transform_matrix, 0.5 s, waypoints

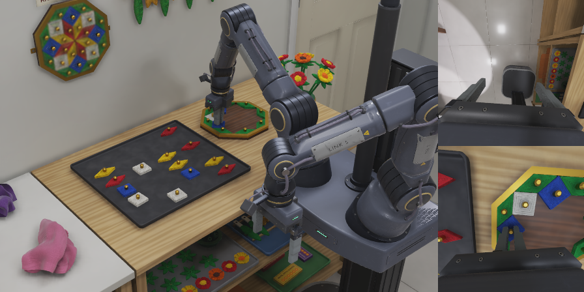R -21 -681 38, 1 -6 -100, -97 -25 0, 11. L 422 140 280, 0 0 -100, 0 -100 0, 110. Base. Camera 1109 868 1189, -49 -67 -55, -81 59 0
right matrix: 0.249 -0.968 0.011 -0.021 -0.967 -0.249 -0.056 -0.681 0.057 0.003 -0.998 0.038; gripper: 0.011
left matrix: 1.000 0.000 -0.002 0.422 0.000 -1.000 0.001 0.140 -0.002 -0.001 -1.000 0.280; gripper: 0.110
base: 0.000 0.000 0.000

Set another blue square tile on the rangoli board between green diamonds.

right matrix: 0.250 -0.968 0.010 -0.021 -0.967 -0.250 -0.054 -0.681 0.054 0.004 -0.999 0.036; gripper: 0.031
left matrix: 1.000 0.000 -0.001 0.422 0.000 -1.000 0.000 0.140 -0.001 0.000 -1.000 0.280
